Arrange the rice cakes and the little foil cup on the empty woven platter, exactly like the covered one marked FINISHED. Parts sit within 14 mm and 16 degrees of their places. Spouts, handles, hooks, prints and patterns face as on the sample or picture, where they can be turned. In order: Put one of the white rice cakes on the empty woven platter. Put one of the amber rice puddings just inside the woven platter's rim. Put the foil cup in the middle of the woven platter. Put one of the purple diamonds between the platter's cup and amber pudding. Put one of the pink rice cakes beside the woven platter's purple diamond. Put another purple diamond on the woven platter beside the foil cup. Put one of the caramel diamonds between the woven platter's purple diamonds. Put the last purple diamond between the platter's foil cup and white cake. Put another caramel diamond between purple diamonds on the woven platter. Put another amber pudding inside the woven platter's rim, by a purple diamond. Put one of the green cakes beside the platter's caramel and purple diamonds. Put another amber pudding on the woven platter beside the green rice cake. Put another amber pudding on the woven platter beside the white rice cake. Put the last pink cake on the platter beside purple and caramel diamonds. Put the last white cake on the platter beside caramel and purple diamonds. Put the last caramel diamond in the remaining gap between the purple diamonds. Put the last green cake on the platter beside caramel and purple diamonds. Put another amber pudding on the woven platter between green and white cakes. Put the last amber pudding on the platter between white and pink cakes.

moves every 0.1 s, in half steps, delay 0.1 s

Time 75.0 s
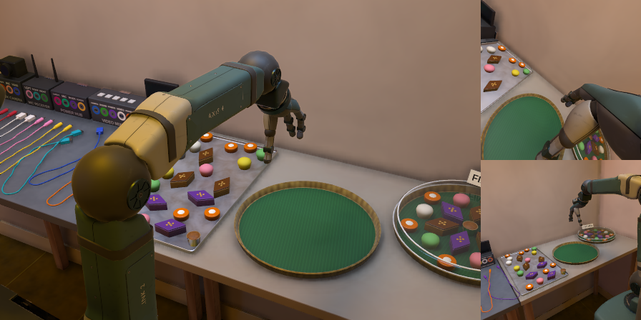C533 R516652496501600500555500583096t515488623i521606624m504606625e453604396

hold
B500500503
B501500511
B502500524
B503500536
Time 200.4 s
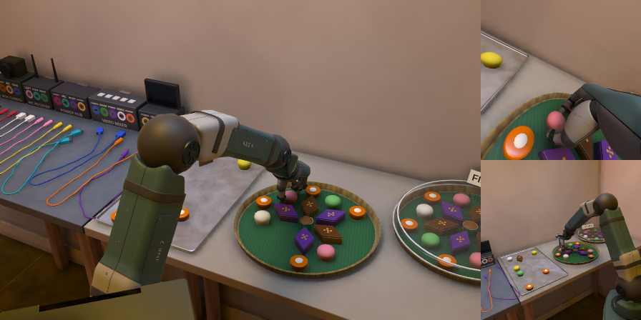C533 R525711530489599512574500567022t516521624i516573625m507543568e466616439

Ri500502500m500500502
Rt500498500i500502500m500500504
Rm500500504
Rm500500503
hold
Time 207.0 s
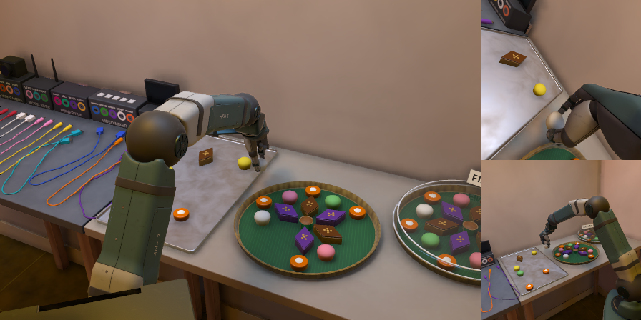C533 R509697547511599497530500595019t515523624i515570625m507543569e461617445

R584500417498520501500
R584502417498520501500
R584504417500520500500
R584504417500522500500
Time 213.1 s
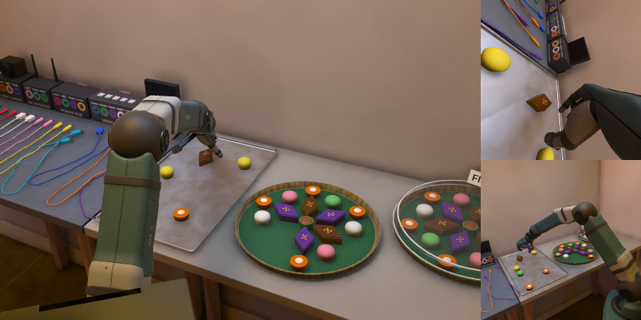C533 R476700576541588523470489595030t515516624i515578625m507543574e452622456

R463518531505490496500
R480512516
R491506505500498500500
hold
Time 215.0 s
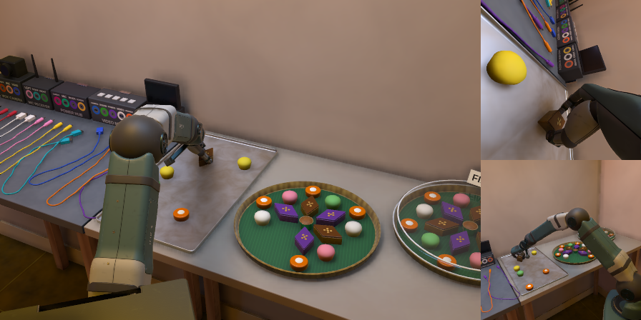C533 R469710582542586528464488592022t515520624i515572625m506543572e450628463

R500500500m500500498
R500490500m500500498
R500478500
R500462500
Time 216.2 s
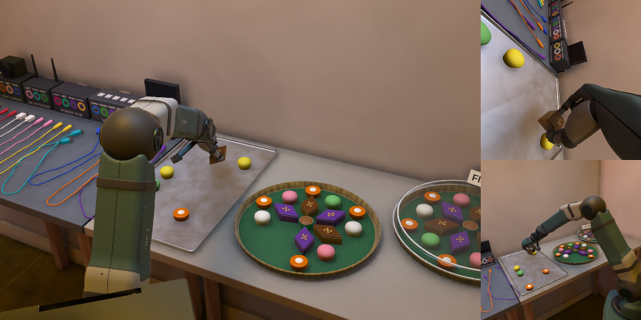C533 R480697562544586525471487595020t516522624i515571625m506543568e451616447

R556496410498514501500
R556498410498514501500
R556498410499516498500
R556498410500516500500
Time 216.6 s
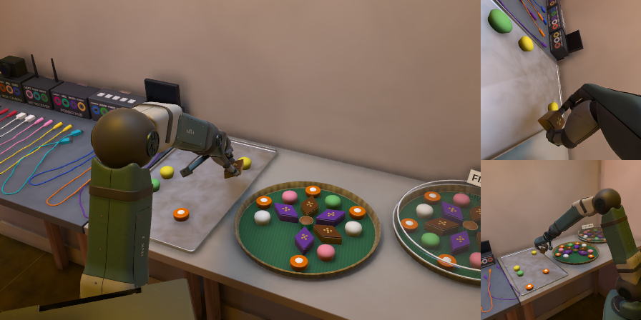C533 R491697544546586520481487597020t516522624i515571625m506543568e451610434

R557502408498516501500
R556504410498518501500
R556504410498518501500
R556506410499518498500
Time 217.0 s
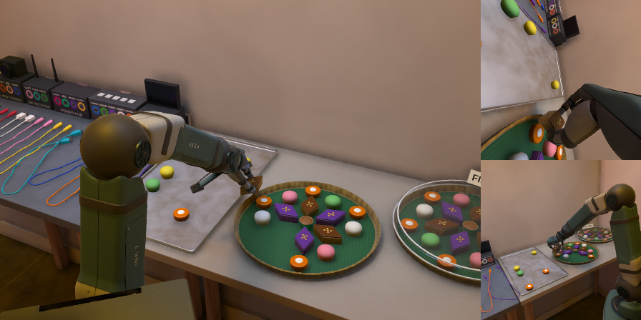C533 R501697525548586515493487599020t516522624i515571625m506543568e450607423

R556508410499520498500
R554510416498520501500t499503500
R548514424498518501500
R538518441499514498500
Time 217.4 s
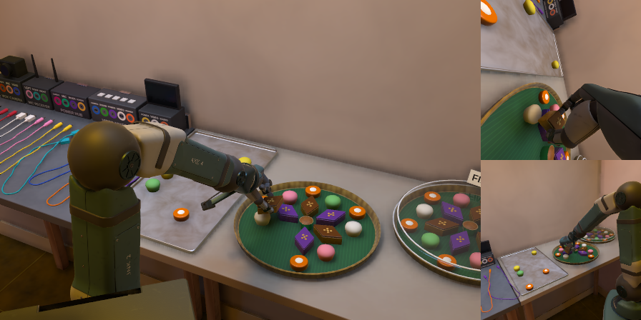C533 R512699507549587508506488599020t516522624i515571625m506543568e448605414

R528518460499510498500
R516512479
hold
hold
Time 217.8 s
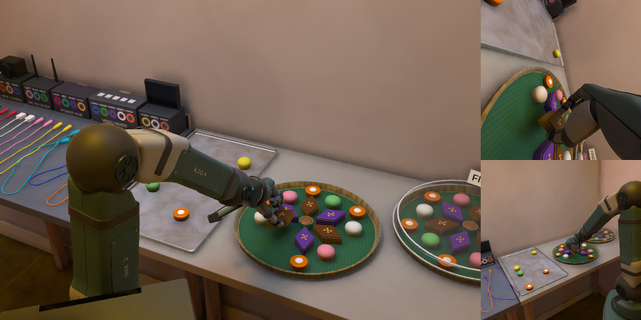C533 R516702500550586505512487599020t515522624i515571625m506543568e447605412

hold
R504514500502508510500
R506528500503516518500
R509532501505520524500
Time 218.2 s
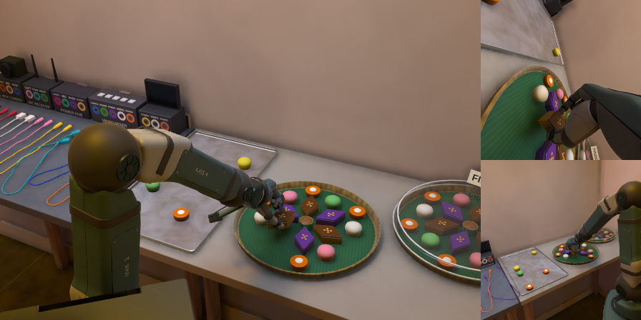C533 R517705500545589503518488598020t515522624i515571625m506543568e449605414

R506528500505522524500
R504520499507522523500
R504514499508522521500t500502500
R502506499505514513500t500501500i500499500
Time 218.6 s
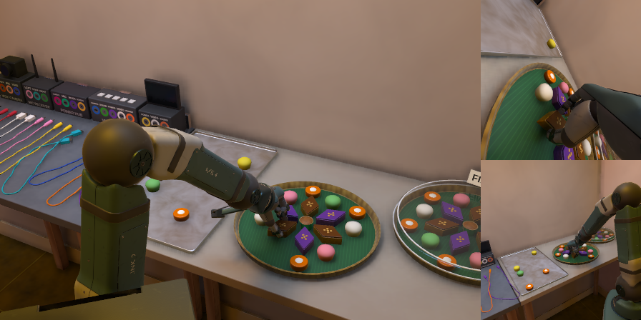C533 R517710500532595501533488594020t515522624i515571625m506543568e452606417

Rt500499500i500501500
Rt500497500i500504500
R500502500t500496500
hold
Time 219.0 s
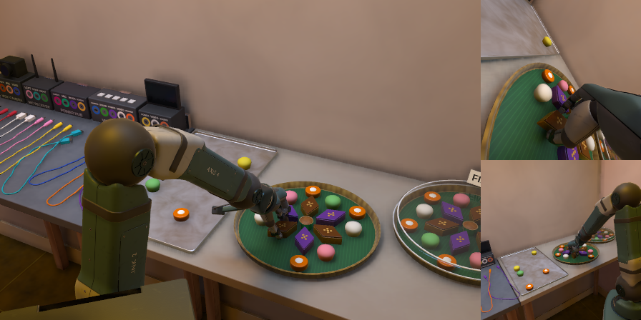C533 R517710500528596501537488592023t515520624i515573625m506543568e452606418

Ri500501500m500500503
Ri500501500m500500504
Rm500500504
Rm500500503
hold
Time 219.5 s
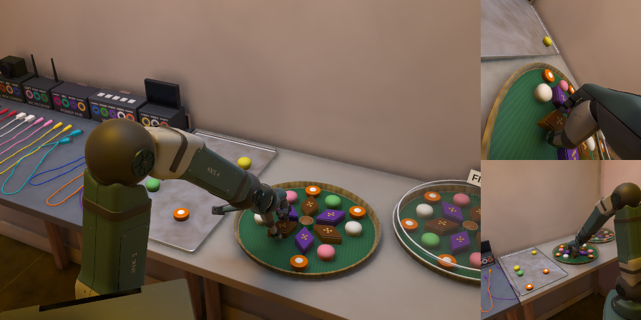C533 R517710500528596501537488592026t514518624i515575625m506543573e452606418

Ri500501500
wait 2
R500490500
R500478500
R500464500
R496458501t500497500i500502500
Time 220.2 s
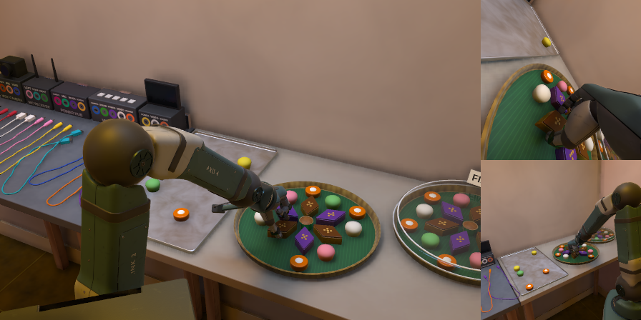C533 R517708500528596501537488592027t515518624i515576625m506543574e451606417

R480462514501496502500
R455468528500494506500
R435478542500490511500t501499500
R418482550500488511500
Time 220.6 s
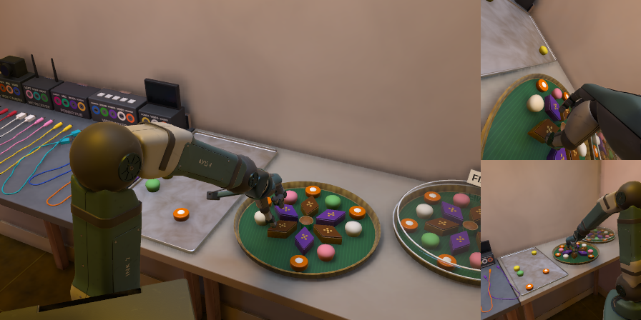C533 R511700503525597502535489593030t514515624i515578625m506543574e447605413

R412488555500486511500
R408492556500486511500
R409496558500486511500
R406498557498486511500
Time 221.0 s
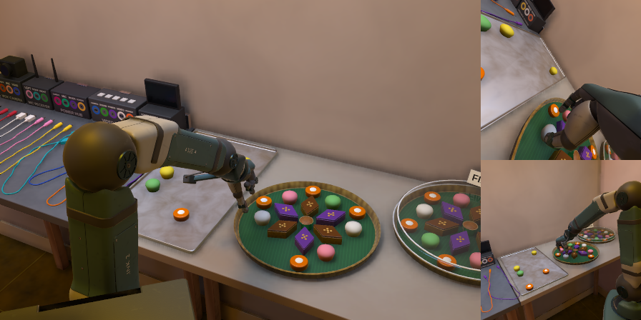C533 R496698513519598504527491596030t515515624i515578625m506543574e446605414

R406496557498488511500
R406498557498488511500
R406500557500488511500
R406502557500488511500
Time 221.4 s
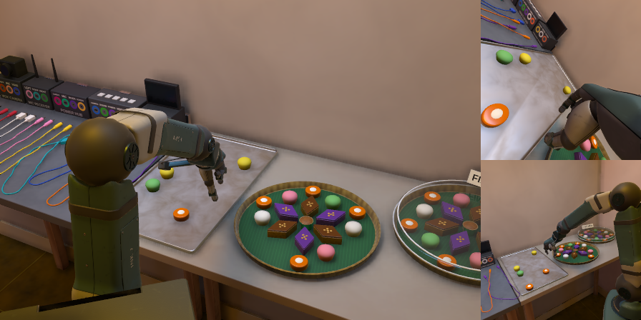C533 R478697524511599504519494598030t515515624i515578625m506543574e446606419

R406504557498490511500
R406506557497490510500
R406508557497490510500
R407508554499492509500
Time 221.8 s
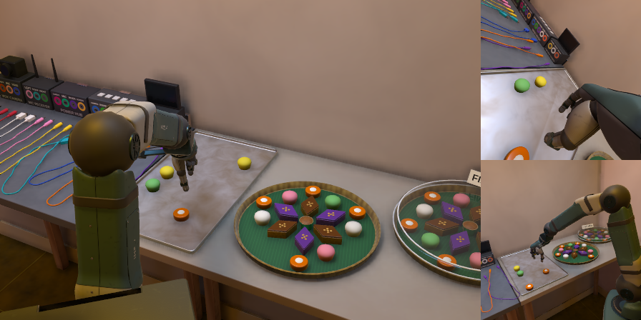C533 R459698536504600502512497599030t515515624i515578625m506543574e445607427

R413512552499494509500
R421514547498494507500
R439518536498496505500
R457518523500498504500
